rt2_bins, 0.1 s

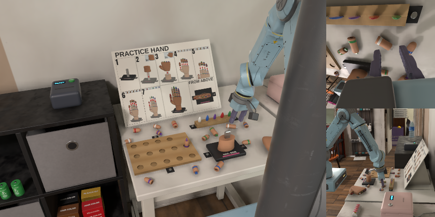R 529 -117 44, 12 19 -98, 20 -97 -16, 35. Base. Camera -216 359 608, 83 -23 -51, -28 -96 -3

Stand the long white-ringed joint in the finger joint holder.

0 125 125 128 131 115 155 147 128 128 128
